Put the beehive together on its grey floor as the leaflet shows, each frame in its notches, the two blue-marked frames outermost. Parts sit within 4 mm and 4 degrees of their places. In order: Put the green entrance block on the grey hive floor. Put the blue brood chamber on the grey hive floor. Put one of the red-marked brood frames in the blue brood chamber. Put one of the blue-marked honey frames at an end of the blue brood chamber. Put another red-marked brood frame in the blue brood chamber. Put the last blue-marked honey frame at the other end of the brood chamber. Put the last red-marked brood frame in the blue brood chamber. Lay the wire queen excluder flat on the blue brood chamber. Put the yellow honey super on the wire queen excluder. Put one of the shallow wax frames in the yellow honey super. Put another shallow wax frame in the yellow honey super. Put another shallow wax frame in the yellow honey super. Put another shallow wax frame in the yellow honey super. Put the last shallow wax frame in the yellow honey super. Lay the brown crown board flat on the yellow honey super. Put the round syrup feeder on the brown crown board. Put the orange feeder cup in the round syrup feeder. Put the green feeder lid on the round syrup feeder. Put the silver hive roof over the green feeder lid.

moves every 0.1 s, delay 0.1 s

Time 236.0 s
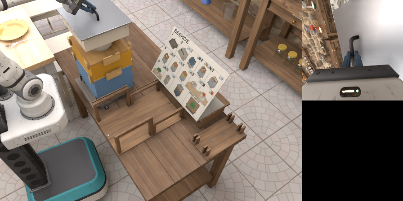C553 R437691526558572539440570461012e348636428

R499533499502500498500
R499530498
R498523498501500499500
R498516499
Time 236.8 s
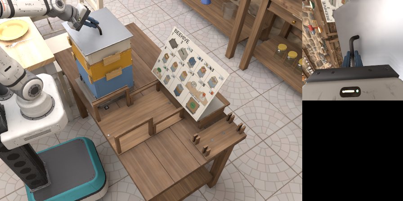C553 R437711526560569541442572463012e351635432

hold
R499498499
hold
hold
hold
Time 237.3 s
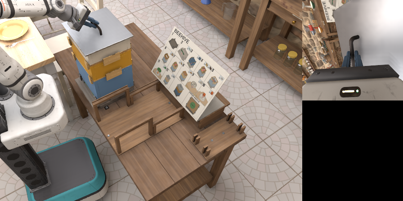C553 R437711526560569541442572463012e351635432

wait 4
R499497499500500500516
R500500500
hold
R500502500
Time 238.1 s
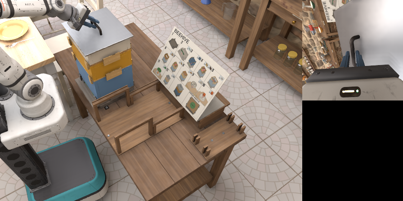C553 R437710525560569541442572463023e350635432

hold
R497498498
R495496496500500500532
R489490494
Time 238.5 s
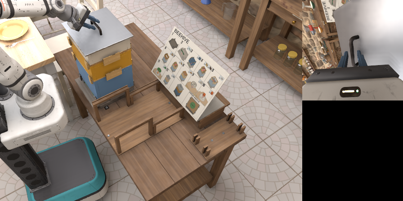C553 R436711525560569541442572463028e350635431

R484483493
R479478500
R478478511
R478481521
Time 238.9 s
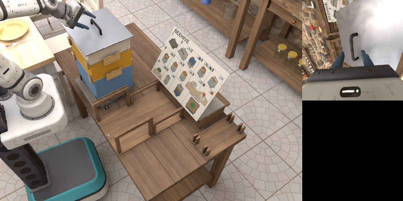C553 R430704524560569541442573463057e347637424

R478482526
R481485523
R487489516
R493494509
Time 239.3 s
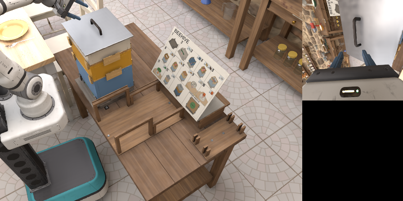C553 R421697533560569540442572463060e354636424

hold
hold
hold
hold
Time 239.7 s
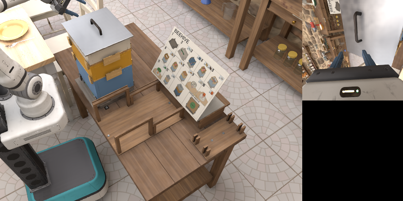C553 R419696535560569541442572463060e355636425

hold
hold
hold
hold
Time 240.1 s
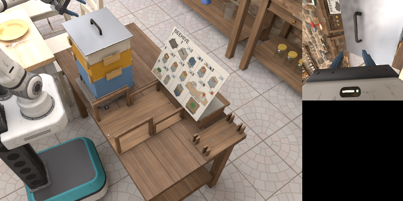C553 R419696535560569541442572463060e355636425

hold
hold
hold
hold
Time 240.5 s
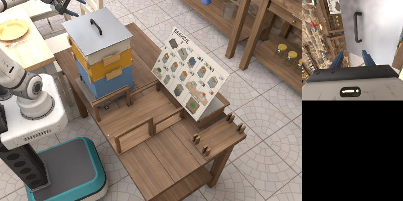C553 R419696535560569541442572463060e355636425

done
